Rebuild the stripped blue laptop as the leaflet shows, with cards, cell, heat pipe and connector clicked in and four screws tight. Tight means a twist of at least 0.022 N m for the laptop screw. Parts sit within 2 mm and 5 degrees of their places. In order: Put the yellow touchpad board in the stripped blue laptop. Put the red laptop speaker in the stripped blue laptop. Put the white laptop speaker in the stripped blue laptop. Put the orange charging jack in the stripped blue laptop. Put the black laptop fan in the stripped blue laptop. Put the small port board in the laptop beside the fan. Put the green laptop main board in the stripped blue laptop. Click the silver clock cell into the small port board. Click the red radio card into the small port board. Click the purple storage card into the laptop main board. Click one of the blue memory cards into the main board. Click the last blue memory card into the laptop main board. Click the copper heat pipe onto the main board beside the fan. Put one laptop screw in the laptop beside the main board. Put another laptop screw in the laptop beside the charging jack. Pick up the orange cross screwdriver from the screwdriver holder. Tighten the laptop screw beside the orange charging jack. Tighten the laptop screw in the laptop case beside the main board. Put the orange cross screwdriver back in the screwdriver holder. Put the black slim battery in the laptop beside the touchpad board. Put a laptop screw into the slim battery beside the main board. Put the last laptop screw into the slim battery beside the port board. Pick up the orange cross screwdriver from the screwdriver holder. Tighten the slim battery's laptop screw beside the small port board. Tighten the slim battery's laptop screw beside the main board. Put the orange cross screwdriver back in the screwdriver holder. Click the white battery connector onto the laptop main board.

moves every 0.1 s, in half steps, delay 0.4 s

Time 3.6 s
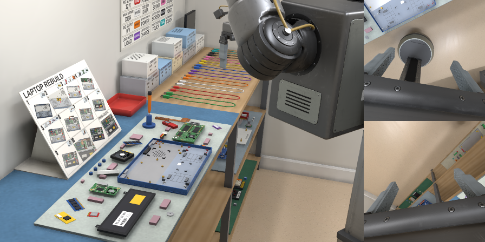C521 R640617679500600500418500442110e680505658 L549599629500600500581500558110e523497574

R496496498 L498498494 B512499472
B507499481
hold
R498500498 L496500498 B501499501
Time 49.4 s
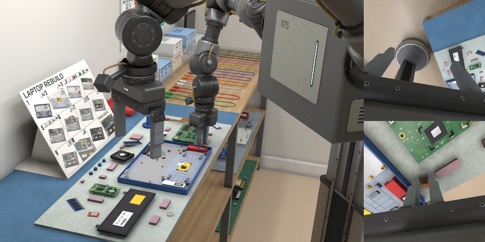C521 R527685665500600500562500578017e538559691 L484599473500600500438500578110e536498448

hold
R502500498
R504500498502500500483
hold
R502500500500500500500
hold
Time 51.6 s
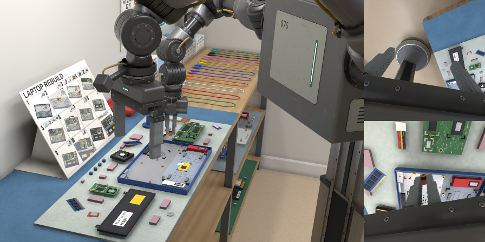C521 R496675665501600499600499495011e531561689 L484599473500600500438500578110e536498448

hold
hold
hold
R500504500
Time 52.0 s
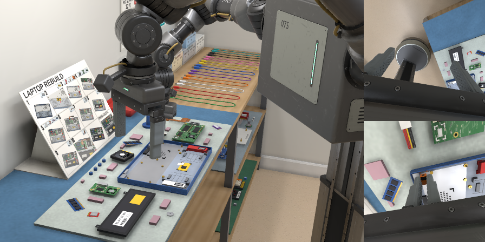C521 R488679665500600500596500471011e525565686 L484599473500600500438500578110e536498448

R500510500
R500516500
R500516500
R500512500500498500500
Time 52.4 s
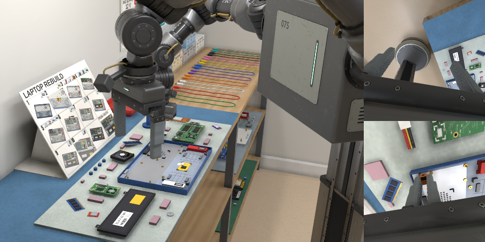C521 R488679665500600500596500471011e525565686 L484599473500600500438500578110e536498448

R500508500
R500504500
hold
hold
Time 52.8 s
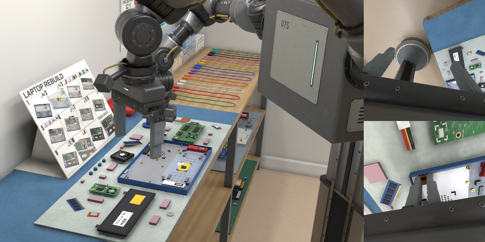C521 R488682665500600500596500471011e524566686 L484599473500600500438500578110e536498448

R500500500500500500514
R500500500500500500506
hold
hold
hold
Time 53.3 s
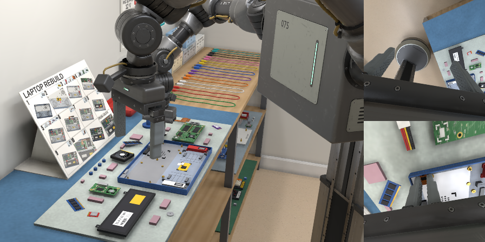C521 R488683665500600500596500472011e523567685 L484599473500600500438500578110e536498448

hold
hold
hold
R500494500
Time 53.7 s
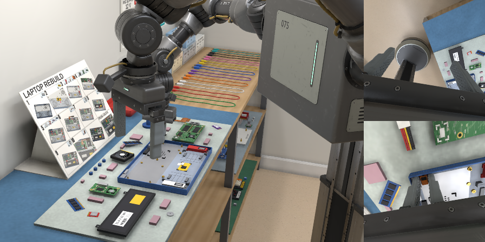C521 R488683665501600500596500472017e523567685 L484599473500600500438500578110e536498448

R500488500
R500478500
R500468498
R493462491500502500500
R482464480500506500540
R461478459500508500540
R443492439500512500540e444518471
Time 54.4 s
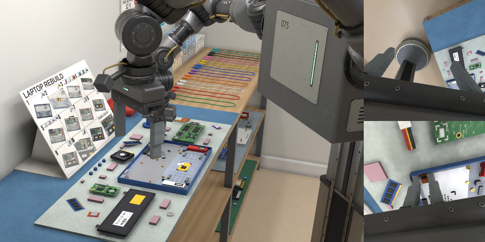C521 R488681665500600500596500472017e524566686 L484599473500600500438500578110e536498448

R424500422500516500538e421522455
R413500413500520500500e414528445
R415504411500520500500e413532437
R425508418500518500500
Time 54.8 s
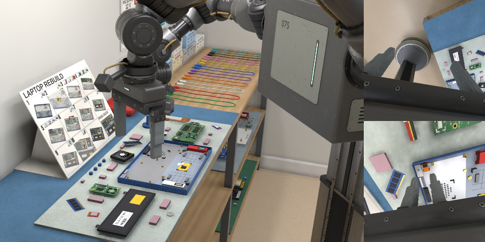C521 R484674662500600500595500469029e524564686 L484599473500600500438500578110e536498448

R439518435500514500500
R458526454500510500500
R478528476
R491520489
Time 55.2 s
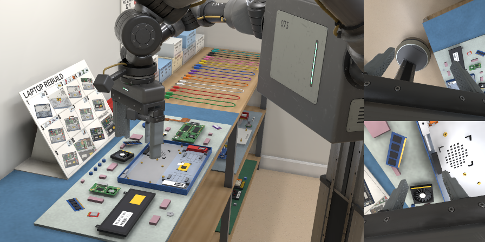C521 R468675645500600500590500457067e508570676 L484599473500600500438500578110e536498448

R498510500
R500504500
hold
hold
